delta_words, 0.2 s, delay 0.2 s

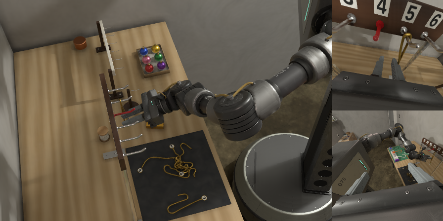R 211 786 1256, 9 42 -90, -99 -3 -11, 110. L -183 1137 866, -92 38 -14, -15 0 99, 22. Camera 1465, -4 78 62, 100 5 0

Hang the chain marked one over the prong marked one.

R right 0 L right 16 away 4 open 18
